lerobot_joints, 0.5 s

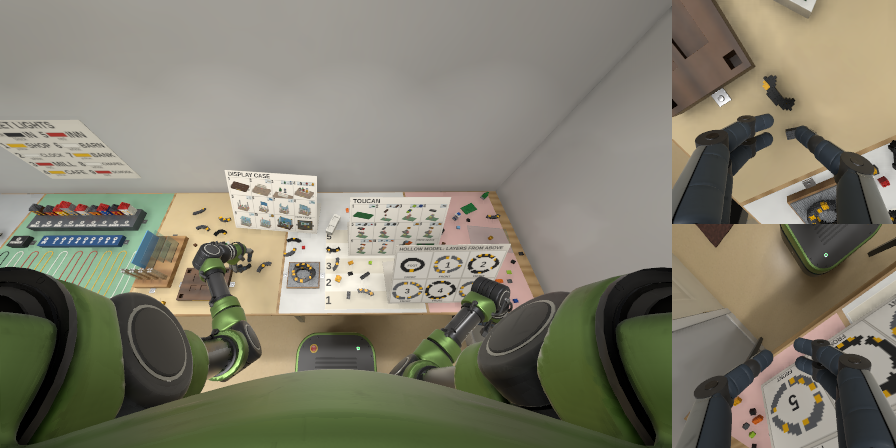R joints 51 -15 106 -38 -80 -105, 223 -499 132, 0 0 -100, 54 84 0, 23, tips 0 -21 146, 12 19 147, -12 19 147. L joints 34 1 81 40 -69 100, 457 398 75, 3 1 -100, 82 -57 1, 23, tips 0 21 146, 12 -20 146, -12 -19 147. Torso joints 816. Base. Head 0 59. Camera 100 0 1006, 51 0 -86, 0 -100 0
{"right_j1.pos": 50.7, "right_j2.pos": -14.8, "right_j3.pos": 106.0, "right_j4.pos": -38.4, "right_j5.pos": -79.6, "right_j6.pos": -104.9, "right_grip.pos": 18, "right_thumb_x.pos": 0.0, "right_thumb_y.pos": -20.6, "right_thumb_z.pos": 145.8, "right_index_x.pos": 11.5, "right_index_y.pos": 19.0, "right_index_z.pos": 146.7, "right_middle_x.pos": -11.5, "right_middle_y.pos": 19.3, "right_middle_z.pos": 146.8, "left_j1.pos": 34.5, "left_j2.pos": 1.0, "left_j3.pos": 80.7, "left_j4.pos": 40.3, "left_j5.pos": -69.0, "left_j6.pos": 99.7, "left_grip.pos": 18, "left_thumb_x.pos": 0.0, "left_thumb_y.pos": 20.7, "left_thumb_z.pos": 145.7, "left_index_x.pos": 11.5, "left_index_y.pos": -19.6, "left_index_z.pos": 146.4, "left_middle_x.pos": -11.5, "left_middle_y.pos": -19.1, "left_middle_z.pos": 146.8, "t1.pos": 816.3, "forward.pos": 0.0, "left.pos": 0.0, "turn_left.pos": 0.0, "pan.pos": 0.0, "tilt.pos": 59.0}

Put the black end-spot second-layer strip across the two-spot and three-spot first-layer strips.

{"right_j1.pos": 50.7, "right_j2.pos": -14.8, "right_j3.pos": 106.0, "right_j4.pos": -38.4, "right_j5.pos": -79.6, "right_j6.pos": -104.9, "right_grip.pos": 18, "right_thumb_x.pos": 0.0, "right_thumb_y.pos": -20.9, "right_thumb_z.pos": 145.8, "right_index_x.pos": 11.5, "right_index_y.pos": 19.4, "right_index_z.pos": 147.0, "right_middle_x.pos": -11.5, "right_middle_y.pos": 19.7, "right_middle_z.pos": 147.3, "left_j1.pos": 33.9, "left_j2.pos": 1.9, "left_j3.pos": 76.3, "left_j4.pos": 27.2, "left_j5.pos": -47.4, "left_j6.pos": 134.9, "left_grip.pos": 18, "left_thumb_x.pos": 0.0, "left_thumb_y.pos": 20.3, "left_thumb_z.pos": 145.7, "left_index_x.pos": 11.5, "left_index_y.pos": -19.5, "left_index_z.pos": 146.8, "left_middle_x.pos": -11.5, "left_middle_y.pos": -19.3, "left_middle_z.pos": 146.7, "t1.pos": 816.3, "forward.pos": 0.0, "left.pos": 0.0, "turn_left.pos": 0.0, "pan.pos": 0.0, "tilt.pos": 59.0}
